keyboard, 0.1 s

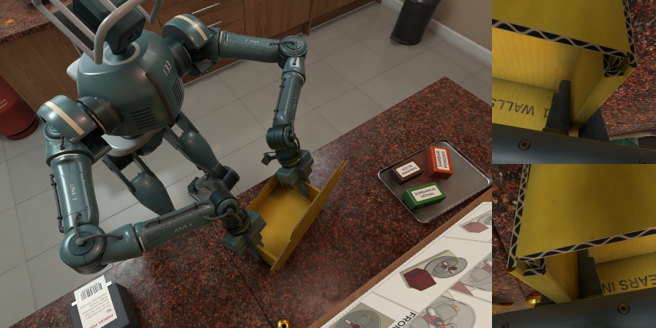R 1 824 244, 40 86 -31, 62 0 79, 9. L 147 811 428, 41 85 -33, 62 1 79, 10. Base. Camera 849, -4 84 55, 100 5 0

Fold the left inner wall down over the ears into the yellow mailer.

R> x4 L> a1 f5 x5
